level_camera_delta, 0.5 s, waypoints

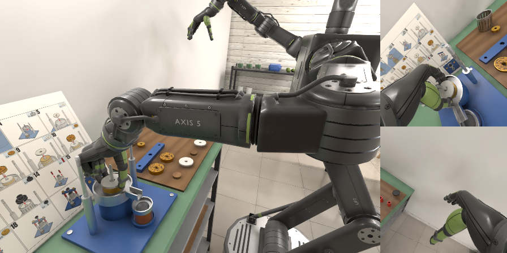R 51 1 1094, 0 100 0, -93 0 37, 96, tips 15 -12 123, 21 106 124, 4 106 125, -13 107 122, -28 104 102. L -175 313 381, 1 100 0, 90 -1 -44, 42, tips 14 -16 124, 23 -74 126, 6 -72 125, -10 -43 56, -22 -41 51. Base. Camera 416, 2 41 91, 100 -4 0

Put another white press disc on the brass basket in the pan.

R500500500 L500502500500500500505t500504500i499497500m500497500r500501500l501501501 B500500500
